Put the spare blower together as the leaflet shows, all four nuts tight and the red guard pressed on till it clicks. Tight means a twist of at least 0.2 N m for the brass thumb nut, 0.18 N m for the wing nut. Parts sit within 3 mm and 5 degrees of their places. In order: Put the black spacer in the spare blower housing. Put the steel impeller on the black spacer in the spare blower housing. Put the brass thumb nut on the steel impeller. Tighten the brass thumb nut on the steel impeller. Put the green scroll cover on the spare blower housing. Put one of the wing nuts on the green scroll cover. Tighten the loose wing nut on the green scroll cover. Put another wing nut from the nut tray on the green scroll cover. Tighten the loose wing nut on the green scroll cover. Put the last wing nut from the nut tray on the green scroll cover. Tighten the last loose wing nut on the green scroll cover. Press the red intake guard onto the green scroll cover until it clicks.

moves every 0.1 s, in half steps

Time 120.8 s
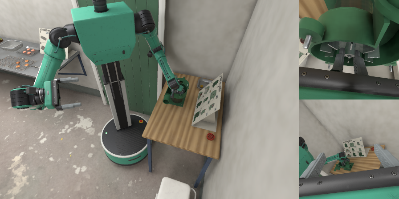C546 R423628383595511530523540411110e330683424 L561759528534576556417496556020e511689580

L499504504
L499504504
L498504501
L498504501
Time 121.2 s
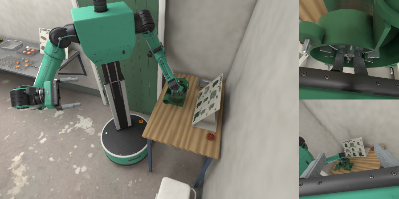C546 R423628383595511530523540411110e330683424 L561760528534576556417496556020e511689580

L500504502
L500504502
L500504502
L500506502
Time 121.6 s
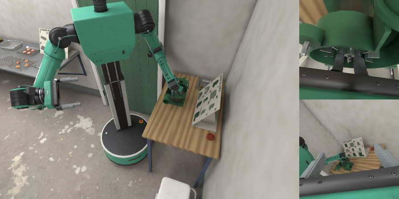C546 R423628384595511530523540411110e330683424 L561760528534575556417496556020e511689579

hold
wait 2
L500504502500498500500
hold
L501500502500500500500
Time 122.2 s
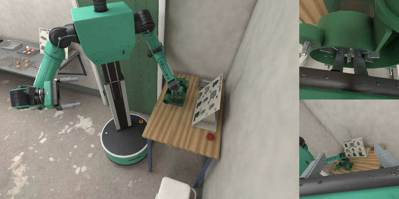C546 R423628383595511530523540411110e330683424 L561760528534575556417497555020e511689579

hold
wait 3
L500500502500502500515
hold
hold
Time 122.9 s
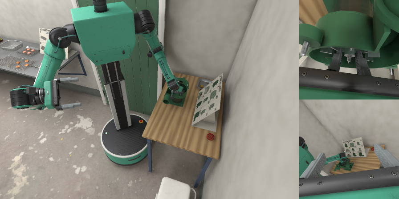C546 R423628383595511530523540411110e330683424 L561760528535575556417497556030e511689580

hold
L500490500
L501466502
L503444505498498500500
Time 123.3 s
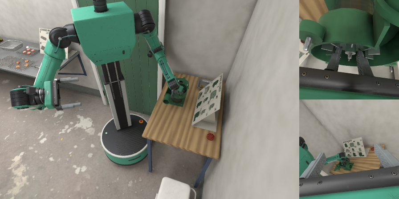C546 R423628383595511530523540411110e330683424 L561759528535575556417497556035e512688580

L510438509494492499500
L525444518487484495500
L553452537476472490500
L578464553466458486500
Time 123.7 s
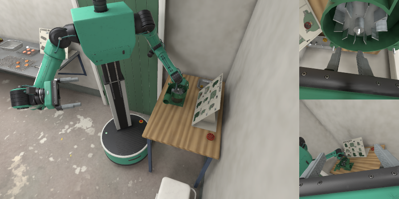C546 R423628383595511530523540411110e330683424 L567746532531580552411505546035e510685586

L596484564460448485500
L602506565456442486500e470516489
L600524563456436488500e479530468
L595538559459434490500
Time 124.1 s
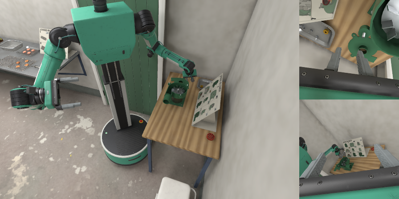C546 R423628384595511530523540411110e330683424 L588745545521591536402522501035e505687584

L592550556461432493500
L588560553462432497500
L586568553465430500500
L585572551469432503500
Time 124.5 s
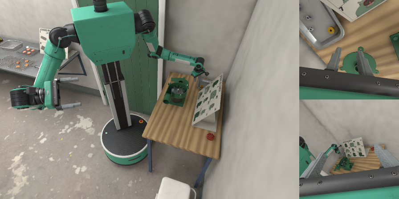C546 R423628384595511530523540411110e330683424 L607757557509598517417517447035e513693572

L579576547472436506500
L572570544477446509500
L558552534486460507500
L538532523493476504500
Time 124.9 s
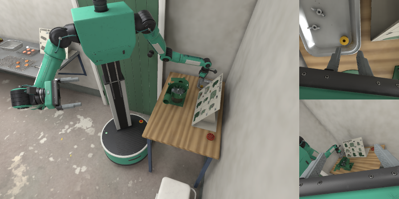C546 R423628384595511530523540411110e330683424 L623771566500600501444501417035e532692561

L516514512
L503502503500498500500
hold
hold
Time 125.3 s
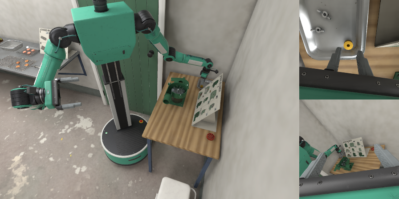C546 R423628384595511530523540411110e330683424 L625773568499600500448500415035e537690560

hold
L497522503500500500497
L497542505500500498500
L497548503
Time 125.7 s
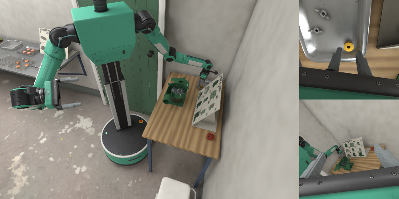C546 R423628384595511530523540411110e330683424 L625778568500600500448500415032e538690558

L500542502
L498534501
L498524500
L498512501
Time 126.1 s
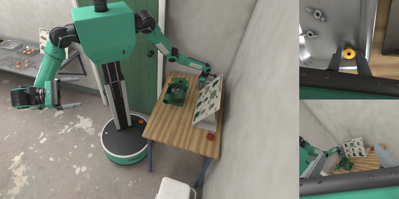C546 R423628384595511530523540411110e330683424 L625785568500600500448500415032e543689555

hold
hold
hold
L498498500498500500468
hold
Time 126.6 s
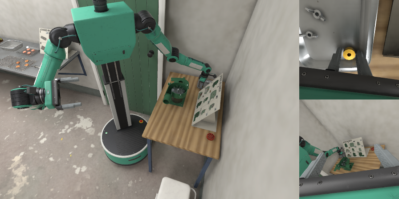C546 R423628384595511530523540411110e330683424 L625787568500600500448500415026e543689555

hold
L500498502
hold
hold
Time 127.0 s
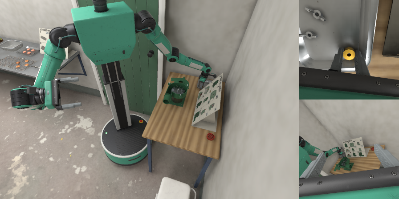C546 R423628384595511530523540411110e330683424 L625787568500600500448500415025e543689555

L500486502
L500466502
L494440499501500496500
L485410494502500490500e422528535
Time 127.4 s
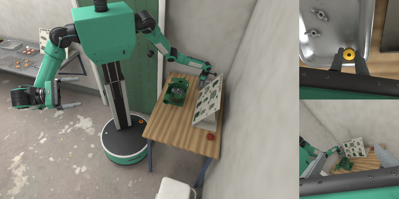C546 R424628384595511530523540411110e330683424 L625780568501600500448501415025e538690558

L474398488504500482500
L466400480507500471500
L459408474509500461500
L453416471510498455500
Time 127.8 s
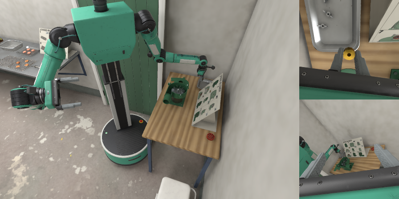C546 R423628384595511530523540411110e330683424 L619759564521598505449516415025e514697565

L447424465510498455500
L435430454510500459500e367522479
L420438446507500471500
L405452439501500494500
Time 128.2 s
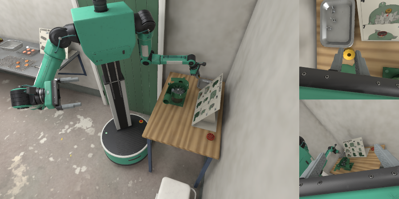C546 R423628384595511530523540411110e330683424 L605745554547587512457535417025e487701562

L398472437496500518500
L399492439492500535500
L401508440487502546500
L401518440486502550500
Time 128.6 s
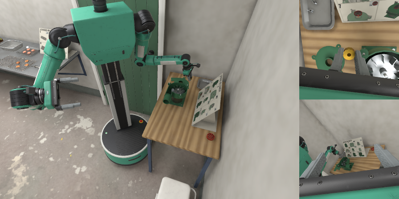C546 R423628383595511530523540411110e330683424 L583742541528596507451521415025e478702559

L401528440489500547500e488510471
L403536440492500535500e472510463
L416536447495500523500
L438528465497500514500
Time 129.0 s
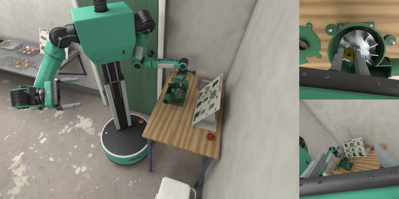C546 R423628383595511530523540411110e330683424 L564749528503600501448503415025e473703553

R499498504 L464518479
L486510491
L496504499
hold
